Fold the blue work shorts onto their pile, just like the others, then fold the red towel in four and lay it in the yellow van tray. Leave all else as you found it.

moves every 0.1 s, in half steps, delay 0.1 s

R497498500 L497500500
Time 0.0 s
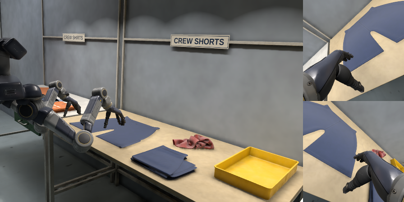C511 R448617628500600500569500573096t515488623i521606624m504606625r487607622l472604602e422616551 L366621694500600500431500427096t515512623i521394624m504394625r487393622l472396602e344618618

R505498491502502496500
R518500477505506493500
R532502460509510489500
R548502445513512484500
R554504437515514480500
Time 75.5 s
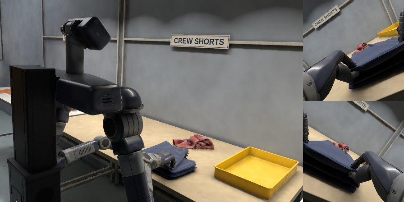C511 R526636542531578555555439557003t516533624i522551626m508552626r487549623l472549610e503626421 L492636574553578534446561442003t518468624i522449626m504450625r487455621l472451610e396627489

Rt501515494i499498498m496503498r500508500l498510501e513496500 Lt499485495i499501499m500493500r500492500l498488501
Rt499492499i500520501m497520500r499524500l499522501 L497496500t497508499i500480501m500480500r500473501l499476501
Rt500482500i500525499m500523499r500525500l500524500 Lt497517500i500475499m500476500r499475501l500475500
Rt499478501i499524498m500520499r501517499 Lt497521501i499476498m500480500r501481500
Rt500486501i499512498r501509499l501509499 Li499487498r501489499l502492499
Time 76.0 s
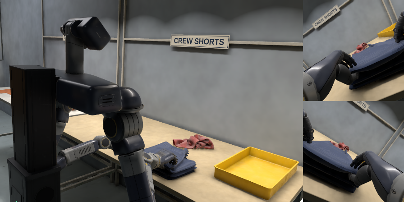C511 R526636542531578555554439557033t515523624i522571626m504572626r487572623l471572610e504626421 L492635574553578534446561442033t516477624i522429626m504429625r487430622l471427611e396627489

Rt500496500l501506499 Lt499504500i499496500l501495499
R497498500i500499500m500501500 Lt500499500i500501500r500496500
hold
Rt500501500
hold
L497500497
R495500494 L493500495500502500500
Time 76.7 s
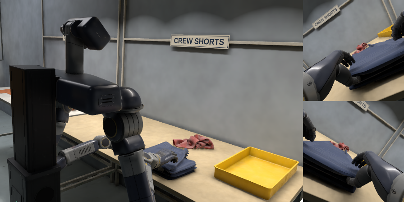C511 R526636542531578555554439557047t515516624i521578625m504578625r487578622l472580609e504626421 L492635574553578534446561442047t515484624i521422625m504422625r488422622l472420609e396627489

R490500488498500501500e519490492 L488500489498502501500
R484492484495500504500 L484494484495500504500
R483486480492500506500 L480486483494500505500
R490480485491500508500 L485480489492500509500
R496478493489500509500 L492478496489500512500
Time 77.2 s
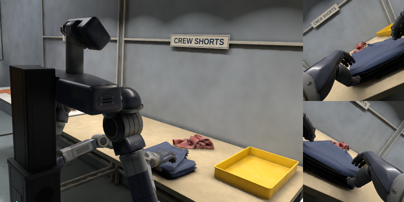C511 R523634538528580552556442559047t515516624i521578625m504578625r487578622l472580609e508624420 L489634571551580531444558441047t515484624i521422625m504422625r488422622l472420609e395626486

R500476497486502512500 L495474504489498515500
R502472499483502511500 L497472505487498516500
R503468500483500511500 L495470507487498516500
R506466501485500510500 L495468507489500515500
R506468498486502509500e477520563 L496466508490500513500
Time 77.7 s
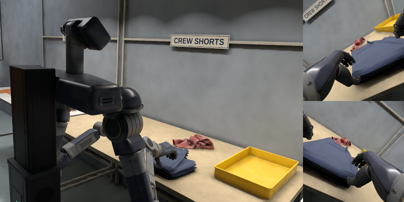C511 R523628537520589541562456565047t515516624i521578625m504578625r487578622l472580609e504628428 L487628571539589522438543435047t515484624i521422625m504422625r488422622l472420609e400631497

R506468498486502509500e512506558 L496466508489498512500
R507468499486500509500e549490553 L498468510489498512500
R508466501488500507500 L499470508492500512500
R508472501492502506500 L499476506493500511500e507482611
R506480501495502504500 L500480503495500507500e507482577
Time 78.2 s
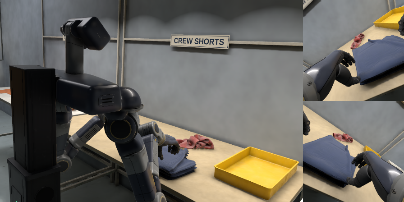C511 R525620537512595528565471570047t515516624i521578625m504578625r487578622l472580609e510628443 L486619574528595514434530431047t515484624i521422625m504422625r488422622l472420609e402633532

R502488499 L498488501497500503500
hold
R499498498500500500500
hold
hold
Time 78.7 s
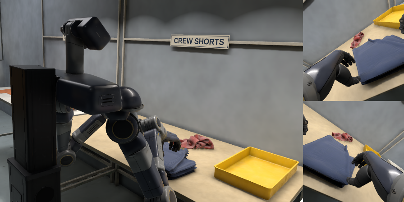C511 R526617537510596526566474570047t515516624i521578625m504578625r487578622l472580609e516625446 L486617574525596512434526430047t515484624i521422625m504422625r488422622l472420609e403631542

hold
hold
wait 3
R506498516 L497498505
R511498535500500497500 L497494513500500503500
R519500554501502494500 L500492521499500506500
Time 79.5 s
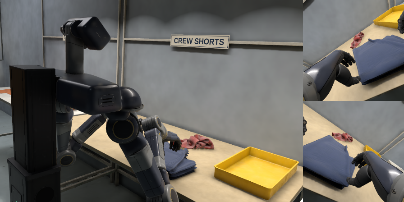C511 R527617539510596526566474570047t515516624i521578625m504578625r487578622l472580609e517625447 L486617575525596512434526430047t515484624i521422625m504422625r488422622l472420609e402631542

R525500568502502493500 L501490526498500504500
R527500573502502493500 L497490528498498504500
R526498572502502493500e534468550 L497490528498498507500
R526498572504502492500e530468548 L497490528498500507500
R527500573502502490500 L499488527499500506500
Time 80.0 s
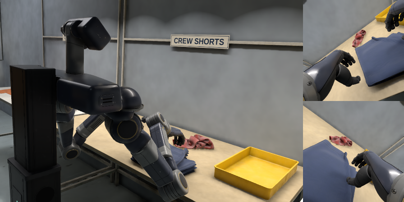C511 R534617558517595526566469569047t515516624i521578625m504578625r487578622l472580609e526618460 L486614583520598510433521429047t515484624i521422625m504422625r488422622l472420609e405627552

R527500573502502490500 L499490527499500506500
R526500572504502492500 L499488530498500507500
R526502572502502490500 L499488530498498507500
R529502572502502490500e505466550 L500488531498498507500
R529504572503502487500e503466550 L501488533498500510500
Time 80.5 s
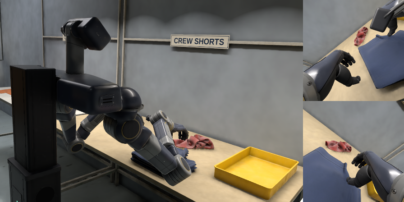C511 R542618579525593527564463567047t515516624i521578625m504578625r487578622l472580609e530610474 L486612591513599508432515428047t515484624i521422625m504422625r488422622l472420609e407622562

R529506569504502486500e497468549 L503486534498500510500
R530516567503504485500e490472547 L504484539496498511500
R533526561503504485500 L505482543493498511500
R529544551501504486500 L506480542494500508500
R524556538501504486500 L507482536494500505500
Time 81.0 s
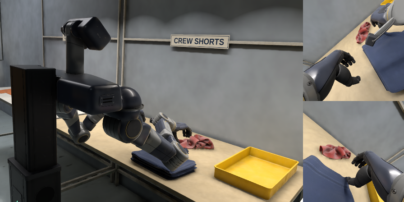C511 R551622598537589527561454565047t515516624i521578625m504578625r487578622l472580609e528601488 L487608602503600504431505427047t515484624i521422625m504422625r488422622l472420609e411613572

R512554521501504489500 L505486522495500504500
R505542506501502492500 L505492509497500505500
R502524499 L501494502
L499498498500500500500
hold
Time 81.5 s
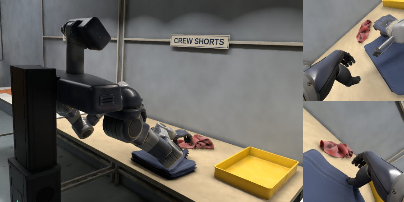C511 R554633603544586527559450563047t515516624i521578625m504578625r487578622l472580609e523601493 L488605607499600500431500427047t515484624i521422625m504422625r488422622l472420609e414607577

hold
R502498496 L500498497
R505500491500502500500
R508500488
R511500485
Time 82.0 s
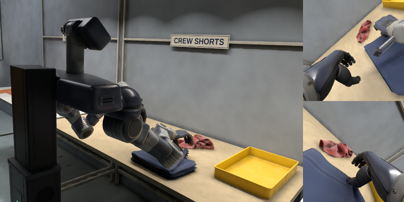C511 R555633602544586526560450563047t515516624i521578625m504578625r487578622l472580609e523602492 L488606607500600500431500427047t515484624i521422625m504422625r488422622l472420609e414607577

R513500484
R514500486
R513500487
R511500485
R511502485
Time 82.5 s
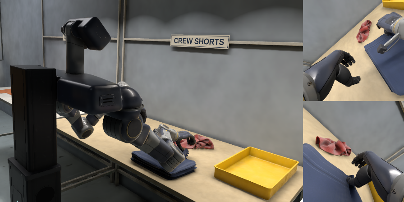C511 R558634599544586526560450563047t515516624i521578625m504578625r487578622l472580609e525603489 L488605607500600500431500427047t515484624i521422625m504422625r488422622l472420609e414607577

R511504485e509498489
R513504484
R514504486
R513508487
R513508487t499499500
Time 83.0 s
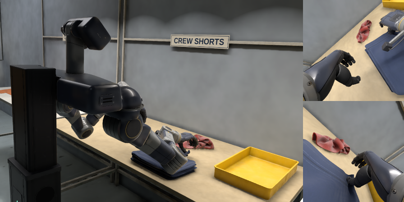C511 R561635595544586526560450563046t516517624i521578625m504578625r487578622l472580609e527604486 L488605607500600500431500427047t515484624i521422625m504422625r488422622l472420609e414607577

R511508485
R513510487t498497500
R511510488
R509512489t497495501
R506510492t496494501
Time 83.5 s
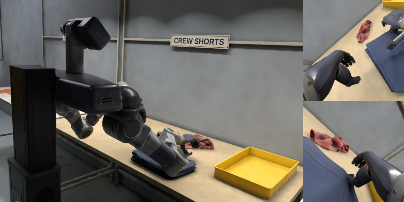C511 R564636593544586527560450563043t517519624i521578625m504578625r487578622l472580609e528605483 L488605607500600500431500427047t515484624i521422625m504422625r488422622l472420609e414607577

Rt496493501
Rt495492501
Rt495491501
hold
R505510496t494490500
R502510499t494489500
R498510501t494489500
R496510501t495489500
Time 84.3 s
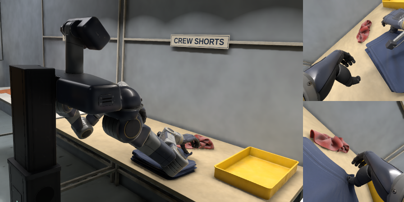C511 R563636594544586527560450563044t515519624i521578625m504578625r487578622l472580609e528605484 L488605607500600500431500427047t515484624i521422625m504422625r488422622l472420609e414607577

R494508502t497488500
R493506504
R491506505t501487500
R487506506
R487504506t505487501
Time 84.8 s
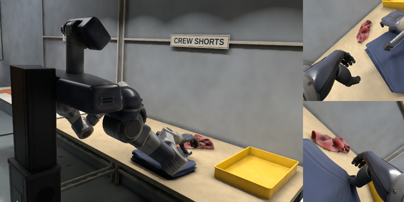C511 R562636595545586526560450563045t509518624i521578625m504578625r487578622l472580609e527604485 L488605607500600500431500427047t515484624i521422625m504422625r488422622l472420609e414607577

R490504503t507488501
Rt509489501
Rt510490501
Rt511490501
R494508502t512491501
Rt512491501
Rt513492501
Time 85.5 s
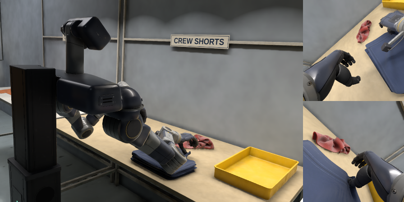C511 R561635596545586526559450563049t511514624i521578625m504578625r487578622l472580609e526604487 L488605607500600500431500427047t515484624i521422625m504422625r488422622l472420609e414607577

hold
Rt513493500
R493510504t513493500
R490510506
R485508510t512494500
R483504514
R485500513
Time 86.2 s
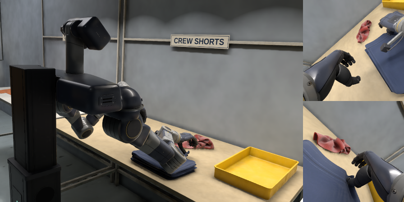C511 R560635597545586526559450563048t516515624i521578625m504578625r487578622l472580609e526603488 L488605607500600500431500427047t515484624i521422625m504422625r488422622l472420609e414607577

R486496509
R488490505t505495500
R490486503t502497500
R494482502t499499500
R496480501t497501501
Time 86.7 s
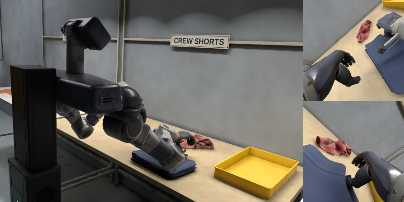C511 R558634599544586526560450563053t524510624i521578625m504578625r487578622l472580609e525603490 L488606607500600500431500427047t515484624i521422625m504422625r488422622l472420609e414607577

R497482500t496502501
R497482500t494505500
R499482498t495505499
R499482498t496504499
R499486498
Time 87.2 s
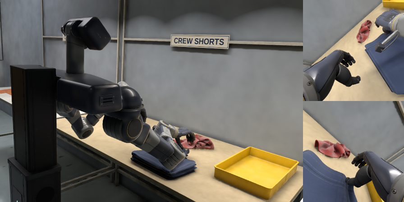C511 R557629600544586526560450563049t517514625i521578625m504578625r487578622l472580609e525601490 L488605607500600500431500427047t515484624i521422625m504422625r488422622l472420609e414607577

R499490498
R499494498
hold
hold
Re506492501
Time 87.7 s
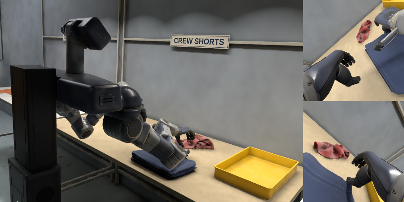C511 R557627600544586526560450563047t515516624i521578625m504578625r487578622l472580609e525601491 L488605607500600500431500427047t515484624i521422625m504422625r488422622l472420609e414607577

R500490497e506484501 L500490497e497488503
R500472497e501474502 L500474497e497472503
R497458497e498462501 L499458498e500460503
R497450497e501456502 L497448497e504454505
R500452497e501456502 L499450496e504456505
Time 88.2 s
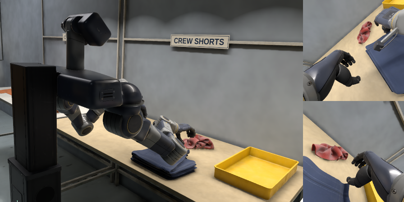C511 R557622600544586526560450563047t515516624i521578625m504578625r487578622l472580609e526595491 L488600607500600500431500427047t515484624i521422625m504422625r488422622l472420609e414602577

R500456497e500460503 L500458497e501458502
R500460497e498460501 L500460497e500460500
R497460497e498460501 L499460498e502460499
R499466496e498460501 L499464498e500464497
R500478497e497466500 L500478497e498472494
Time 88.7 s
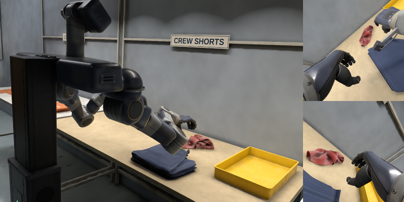C511 R557610600544586526560450563047t515516624i521578625m504578625r487578622l472580609e526584491 L488588607500600500431500427047t515484624i521422625m504422625r488422622l472420609e414590578

R500492497
hold
L499498498
hold
hold
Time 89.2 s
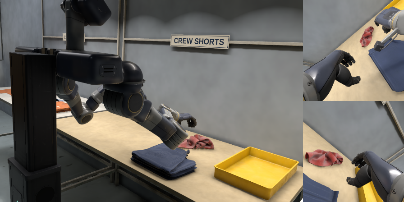C511 R557607600544586526560450563047t515516624i521578625m504578625r487578622l472580609e526580491 L488586607500600500431500427047t515484624i521422625m504422625r488422622l472420609e414587577

R503494482498498504500 L506504492502500499500
R506492464495498509500 L515512487
R511492444492498515500 L523520481503500497500
R513490432490498519500 L529528478503500497500
R515488425490498522500 L532530479503500497500
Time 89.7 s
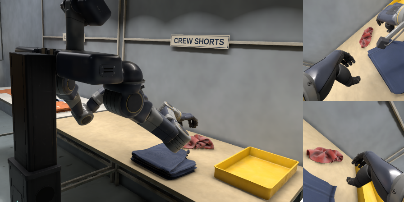C511 R558606594538589524562456565047t515516624i521578625m504578625r487578622l472580609e529582485 L491588605501600501431501427047t515484624i521422625m504422625r488422622l472420609e414589576

R512490424490498522500 L530530480505500496500
R514492426487498522500e521504456 L530530480
R512490427487498522500e522498461 L532530479505500496500
R512488427488498520500e519498461 L530530480505500496500
R514490429488498520500 L527530480
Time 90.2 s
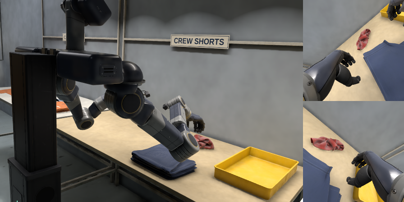C511 R561604573519597514567477570047t515516624i521578625m504578625r487578622l472580609e535585472 L500597600504600505431506427047t515484624i521422625m504422625r488422622l472420609e417593571

R511492441490498516500 L523524484502500496500
R507494458492498512500 L517516489
R502496477 L508508494
hold
hold
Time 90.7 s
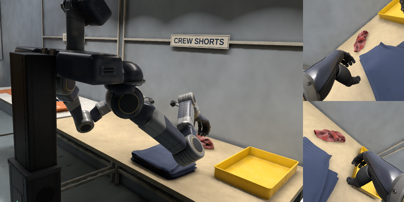C511 R563603560506600507568491573047t515516624i521578625m504578625r487578622l472580609e537585464 L506603597506600506431509428047t515484624i521422625m504422625r488422622l472420609e418596568

hold
B502501500
B508503500
B517505501
B526507501
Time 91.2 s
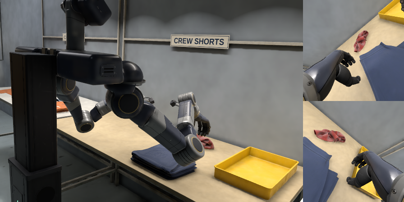C511 R564602560506600507568491572047t515516624i521578625m504578625r487578622l472580609e538585466 L506603598506600506432509428047t515484624i521422625m504422625r488422622l472420609e418596569

B533509501
R501502504 B540511501
B545512501
B549513501
B551514501
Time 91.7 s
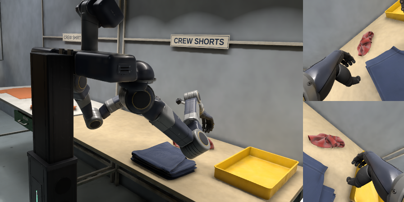C511 R573603579506600507568491573047t515516624i521578625m504578625r487578622l472580609e547585484 L515603616506600506432509427047t515484624i521422625m504422625r488422622l472420609e428596586

B552515502
B551515502
B550514501
B546512501
R499498496501500502500 B541511501
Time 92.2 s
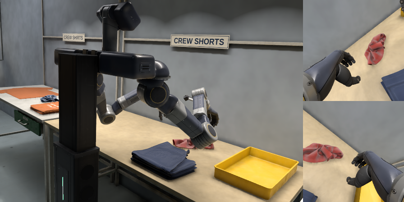C511 R586603606506600507568491573047t515516624i521578625m504578625r487578622l472580609e561585510 L528603642506600506432509427047t515484624i521422625m504422625r488422622l472420609e441596612

B535510501
B528508501
B520505501
R496496495 B511503500
hold
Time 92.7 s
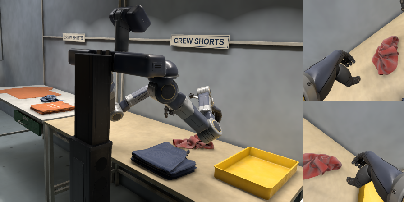C511 R595603623505600507567491573047t515516624i521578625m504578625r487578622l472580609e570586526 L537603659506600506432508427047t515484624i521422625m504422625r488422622l472420609e449596628

hold
hold
hold
hold
hold
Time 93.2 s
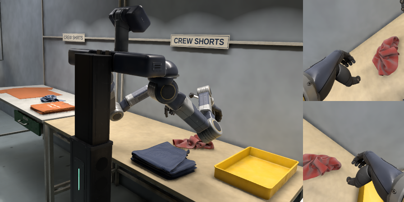C511 R595602622506600507567491573047t515516624i521578625m504578625r487578622l472580609e570585527 L537603659506600506432509427047t515484624i521422625m504422625r488422622l472420609e449596629

L499498498
hold
hold
hold
R492508506500506500500 L491498505
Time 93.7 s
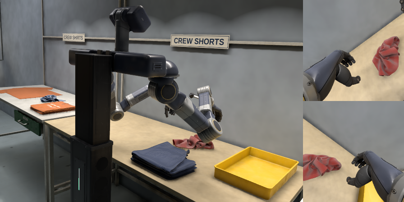C511 R595603623506600507567491573047t515516624i521578625m504578625r487578622l472580609e570585527 L537603659506600506432509427047t515484624i521422625m504422625r488422622l472420609e450596629

R486516514498512501500 L485498513
R478526524497520503500 L476498518
R473530530498526504500 L470498523
R470532530498528504500 L468498524
R473532527497528503500 L470496523
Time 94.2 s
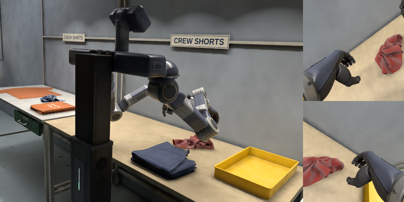C511 R591608628504600505577494563047t515516624i521578625m504578625r487578622l472580609e567586534 L532603663506600506432509427047t515484624i521422625m504422625r488422622l472420609e446597629

R479532525497528503500 L470496520
R482530523498528504500 L470496520
R483528517498528504500 L473498517
R484526516497526503500 L474498519
R488530510497526503500 L470496520498500501500
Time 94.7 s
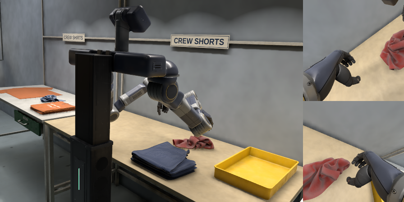C511 R585617635501600501592498540047t515516624i521578625m504578625r487578622l472580609e562584545 L524602669506600506432509427047t515484624i521422625m504422625r488422622l472420609e442598628

R489536509498524501500 L465494524497500503500
R490544506500524500500 L459494526497502505500e482488515
R490546506500522500500 L455494527494502508500
R493540504500518500500 L460494523492500506500
R497526500500514500500 L472494516495500504500
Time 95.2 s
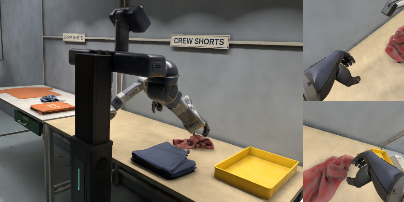C511 R582628637500600500598500518047t515516624i521578625m504578625r487578622l472580609e555584553 L514601677502600503432504427047t515484624i521422625m504422625r488422622l472420609e437596630

R499512498 L485496504498502504500
R500502497
L500498497500500500500
L500498497
hold
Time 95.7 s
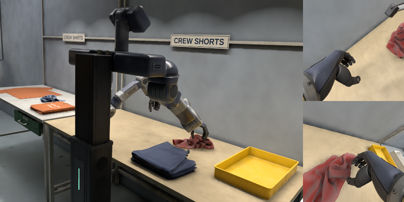C511 R582632638500600499599500512047t515516624i521578625m504578625r487578622l472580609e553583555 L510601679500600500431500428047t515484624i521422625m504422625r488422622l472420609e436595631

hold
L502498496
hold
hold
L499498496
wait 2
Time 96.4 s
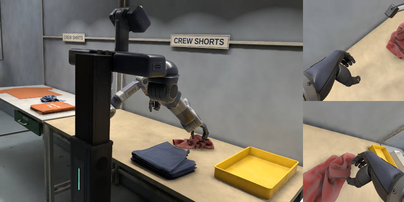C511 R582632638500600499599500512047t515516624i521578625m504578625r487578622l472580609e553583555 L511601679500600500431500428047t515484624i521422625m504422625r488422622l472420609e436595631

R499504496 L500498497
R499508496
R496514495500502500500
R495520497
R493522498e496500501
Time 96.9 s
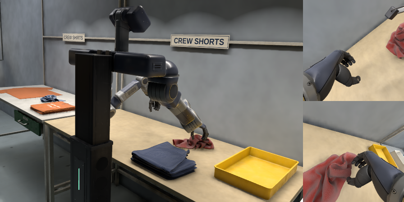C511 R582634638500600499599500511047t515516624i521578625m504578625r487578622l472580609e553584555 L511601679500600500431500428047t515484624i521422625m504422625r488422622l472420609e436595631

R493520498e498500501
R495514497e498500501
R497510497
R499504498
hold
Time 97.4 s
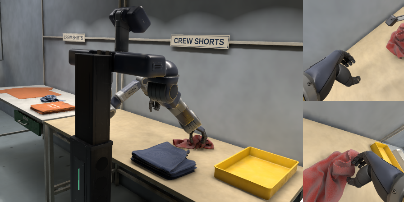C511 R580639638500600499599500511047t515516624i521578625m504578625r487578622l472580609e552585555 L511601679500600500431500428047t515484624i521422625m504422625r488422622l472420609e436595631

hold
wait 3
Rt500505500i500496500m500496500r500494500l500495500
hold
Ri500496500m500496500r500494499l500495500
Rt500504500i500496500m500496500r500494499l500495500
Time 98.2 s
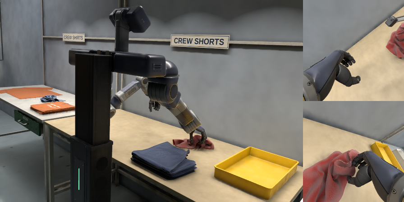C511 R580639638500600499599500511040t515520624i521574625m504575625r487573622l472576609e552585555 L511601679500600500431500428047t515484624i521422625m504422625r488422622l472420609e436595631

Ri500496500m500496500r500494500l500495500
Rt500504500i500496500m500496500l500495500
Rt500504500i500496500m500496500r500496500l500495500
Rt500504500m500496500r500495500l500495500
Rt500504500i500496500m500496500r500495500l500495500
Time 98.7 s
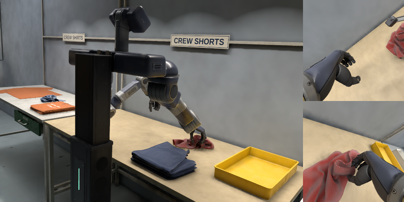C511 R580639638500600499599500511029t515525624i521569625m504569625r487565622l472568609e552585555 L511601679500600500431500428047t515484624i521422625m504422625r488422622l472420609e436595631

Rt500504500i500496500m500496500r500495500l501495500
Rt500504500m500496500r500495500l501495500
Rt500504500i500496500m500496500r500495500l500495500
Rt500504500i500496500m500496500r500495500l500495500
Rt500504500i500496500m500496500r500495500l500495500
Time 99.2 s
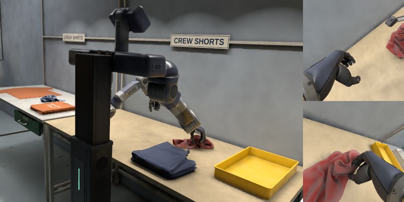C511 R580639638500600499599500511018t515531624i521564625m504563625r487557622l472560609e552585555 L511601679500600500431500428047t515484624i521422625m504422625r488422622l472420609e436595631

Rt500504500i500496500m500496500r500494500l500495500
Rt500505500i500496500m500496500r500494500l500495500
Rt499505500i500496500m500496500r500494500l500495500
Rt499505500i500495500m500496500l500495500
Rt500505500i500495500m500496500l500495500
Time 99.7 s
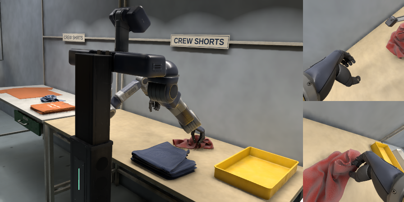C511 R580639638500600499599500511005t515537624i521558625m504557625r487549622l472553609e552585555 L511601679500600500431500428047t515484624i521422625m504422625r488422622l472420609e436595631

Rt500505500i500495500m500495500
Rt500506500i500494500m500495500
Rt500508499i500493499m500495500
Rt500504499i500492498m500494499
Rt501512496i499492497m500496498
